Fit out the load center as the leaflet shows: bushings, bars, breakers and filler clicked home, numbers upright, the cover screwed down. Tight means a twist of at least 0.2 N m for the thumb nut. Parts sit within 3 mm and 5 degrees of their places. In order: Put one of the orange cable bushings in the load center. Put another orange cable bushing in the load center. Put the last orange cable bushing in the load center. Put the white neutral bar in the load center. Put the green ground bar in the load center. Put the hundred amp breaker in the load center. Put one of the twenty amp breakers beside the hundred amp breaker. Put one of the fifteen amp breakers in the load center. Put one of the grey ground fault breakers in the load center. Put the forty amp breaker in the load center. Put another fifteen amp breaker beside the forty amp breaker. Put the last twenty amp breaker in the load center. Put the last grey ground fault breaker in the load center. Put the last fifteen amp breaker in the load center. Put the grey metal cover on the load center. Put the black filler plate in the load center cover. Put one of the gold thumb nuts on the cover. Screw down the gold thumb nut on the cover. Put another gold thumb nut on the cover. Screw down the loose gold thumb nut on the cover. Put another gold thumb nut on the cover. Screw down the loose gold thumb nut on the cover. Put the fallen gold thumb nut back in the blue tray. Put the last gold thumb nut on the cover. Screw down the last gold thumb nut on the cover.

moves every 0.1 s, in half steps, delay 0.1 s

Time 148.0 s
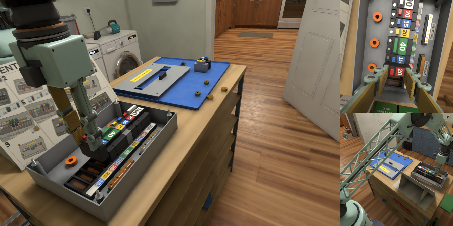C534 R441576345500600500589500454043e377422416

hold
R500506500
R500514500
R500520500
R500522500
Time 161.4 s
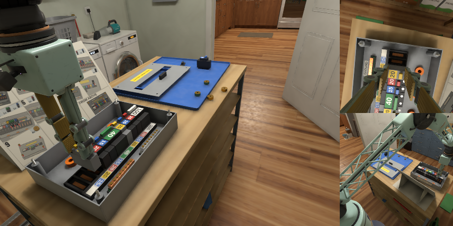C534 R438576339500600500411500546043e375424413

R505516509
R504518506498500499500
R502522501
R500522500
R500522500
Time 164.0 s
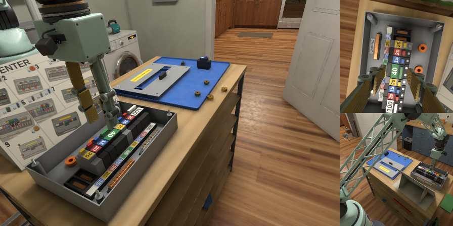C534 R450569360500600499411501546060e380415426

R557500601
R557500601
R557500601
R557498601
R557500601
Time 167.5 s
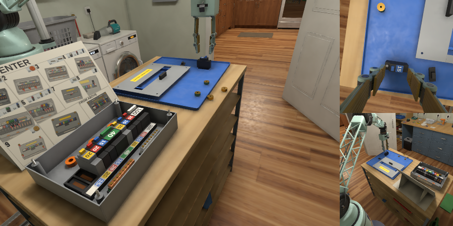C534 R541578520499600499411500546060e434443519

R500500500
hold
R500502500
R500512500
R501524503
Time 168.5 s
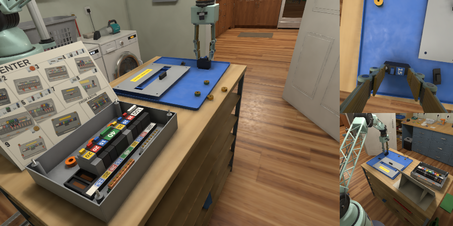C534 R541586520500600500411500546060e436447519

hold
hold
R500500500500500500460
R500500500500500500460
R500500500500500500460
R500500500500500500460
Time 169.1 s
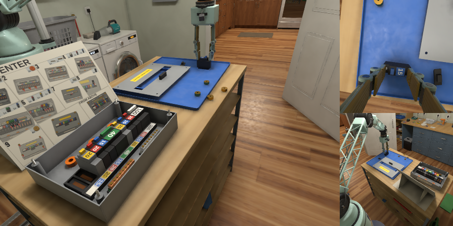C534 R541587520500600500411500546052e436448519

R500500500500500500490
R500500500500500500490
R500500500500500500490
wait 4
R500482500
R499462497
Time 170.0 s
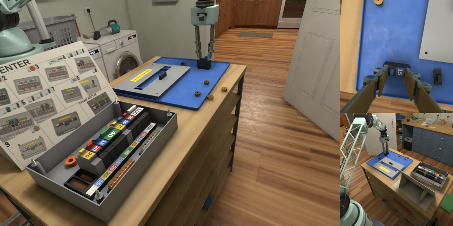C534 R541587520500600500411500546043e436448519

R493430490500504500500
R488410479502508501500
R477404459502514501500
R467412438502520501500
R456436420501528503500
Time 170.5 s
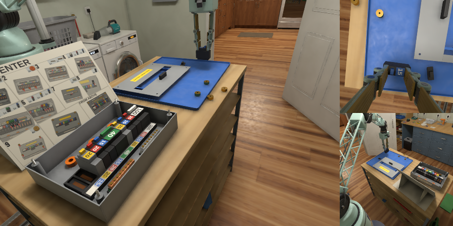C534 R539570516501600500414501551043e430436516

R448456407500536504500
R445476400500544504500
R443490399498550504500
R444494397499554502500
R443496399499554502500
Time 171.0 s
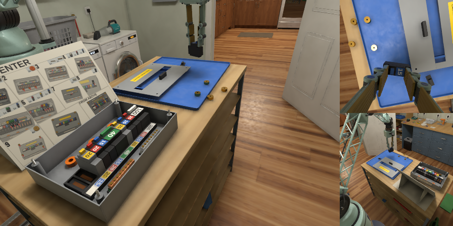C534 R526560493501600501436500577043e420421503

R443496396498554504500
R442496398498556504500
R443496399498556504500
R442496398498556504500
R444498397498556504500
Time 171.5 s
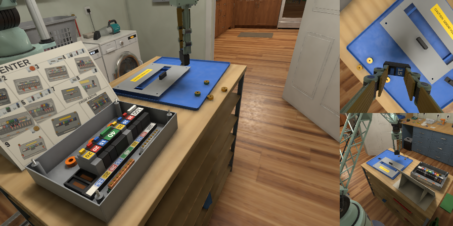C534 R511559467501600501481499598043e412413488

R444498397499556502500
R443496399499556502500
R442496398497556501500
R442498398498556504500
R443496399498554504500
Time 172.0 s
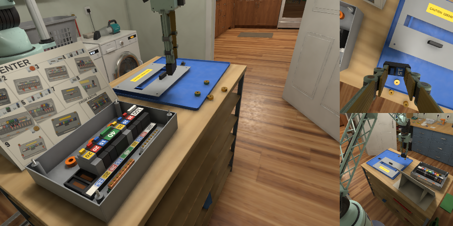C534 R496559441501600501531499595043e403408474

R443496399498554504500
R442496398497556501500
R443496396497556501500
R444498397499556502500
R443498399499556502500
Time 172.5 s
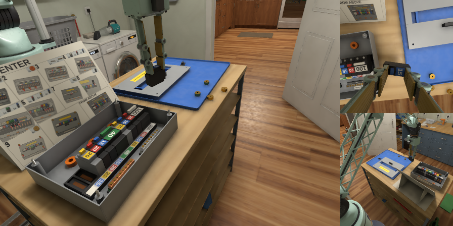C534 R481558415501600501573499568043e395406459

R443498399499556502500
R443496399497556501500
R443498399497554501500
R443498399496554503500
R443496396496556503500
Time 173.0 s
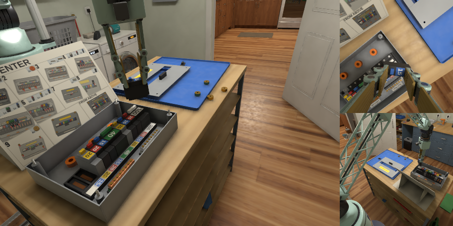C534 R466557389501600501597499524043e386407445

R443498396499556502500
R442498398497554501500
R443498399497548501500
R445498400497540501500
R443500399497534501500
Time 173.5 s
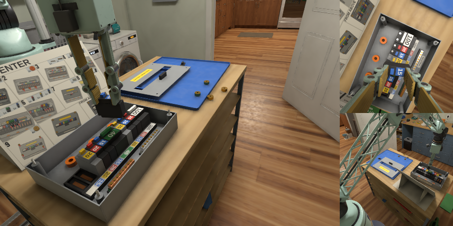C534 R451557362500600501597500476043e378410430

R442506398497528501500
R444514401497520501500
R450530408497512501500
R467554438
R483570470496502500500
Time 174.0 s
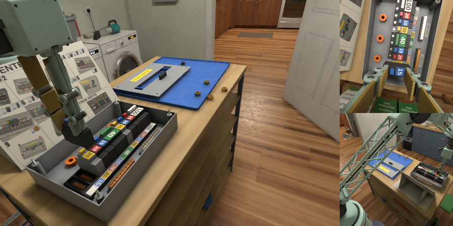C534 R437560337500600502589501455043e371418415

R497570492
R500556500
R501538503
R501526503
R501514503
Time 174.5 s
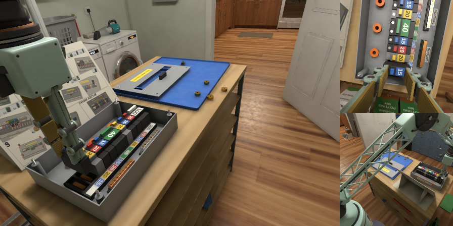C534 R435575333499600500589501454043e373426410

hold
hold
hold
R501504503
R502512505501500498500
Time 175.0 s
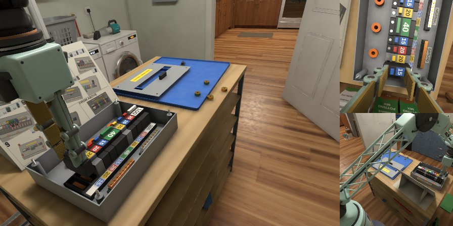C534 R435576333500600500589500454043e374426410

R502518505
R501520503
R501522503
R500522500
R500522500
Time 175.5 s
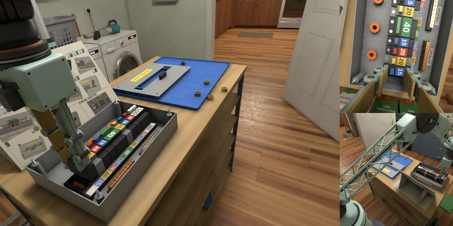C534 R435582334500600501589500454043e375428409

R500520500
R500520500
R502522501
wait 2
R500512500
R500502500500500500511
